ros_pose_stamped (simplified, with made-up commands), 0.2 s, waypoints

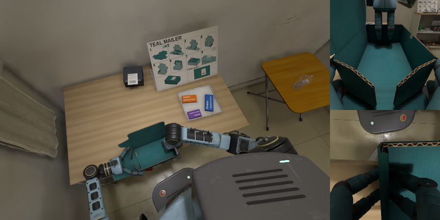R 319 -48 829, 0 0 -100, 14 99 0, 3, tips 19 -10 128, 19 9 128, -19 9 128, -19 -10 128. L 344 140 831, -14 -97 -21, -99 15 0, 112, tips 19 76 125, 19 -76 125, -19 -76 125, -19 76 125. Base. Camera 152 75 1701, 38 -20 -90, -48 -88 -1
right_pose: {position: {x: 0.3187, y: -0.0476, z: 0.8287}, orientation: {x: 0.070, y: 0.998, z: 0.001, w: 0.001}}
right_gripper: {position: 0.0028}
right_thumb: {thumb_x: 0.0185, thumb_y: -0.0101, thumb_z: 0.1277}
right_index: {index_x: 0.0186, index_y: 0.0089, index_z: 0.1275}
right_middle: {middle_x: -0.0186, middle_y: 0.0092, middle_z: 0.1277}
right_ring: {ring_x: -0.0186, ring_y: -0.0097, ring_z: 0.1280}
left_pose: {position: {x: 0.3442, y: 0.1398, z: 0.8315}, orientation: {x: 0.508, y: -0.588, z: 0.412, w: 0.476}}
left_gripper: {position: 0.1117}
left_thumb: {thumb_x: 0.0185, thumb_y: 0.0762, thumb_z: 0.1252}
left_index: {index_x: 0.0186, index_y: -0.0762, index_z: 0.1251}
left_middle: {middle_x: -0.0186, middle_y: -0.0759, middle_z: 0.1255}
left_ring: {ring_x: -0.0186, ring_y: 0.0756, ring_z: 0.1252}
base: {forward: 0.0000, left: 0.0000, turn_left: 0.000}

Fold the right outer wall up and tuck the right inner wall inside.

right_pose: {position: {x: 0.3179, y: -0.0479, z: 0.8130}, orientation: {x: 0.070, y: 0.998, z: 0.000, w: 0.000}}
right_gripper: {position: 0.0000}
right_thumb: {thumb_x: 0.0185, thumb_y: 0.0054, thumb_z: 0.1206}
right_index: {index_x: 0.0186, index_y: -0.0147, index_z: 0.1140}
right_middle: {middle_x: -0.0186, middle_y: -0.0153, middle_z: 0.1142}
right_ring: {ring_x: -0.0186, ring_y: 0.0153, ring_z: 0.1135}
left_pose: {position: {x: 0.3444, y: 0.1396, z: 0.8313}, orientation: {x: 0.508, y: -0.588, z: 0.412, w: 0.476}}
left_gripper: {position: 0.1112}
left_thumb: {thumb_x: 0.0185, thumb_y: 0.0759, thumb_z: 0.1253}
left_index: {index_x: 0.0186, index_y: -0.0757, index_z: 0.1254}
left_middle: {middle_x: -0.0186, middle_y: -0.0763, middle_z: 0.1253}
left_ring: {ring_x: -0.0186, ring_y: 0.0760, ring_z: 0.1250}
base: {forward: 0.0000, left: 0.0001, turn_left: 0.000}
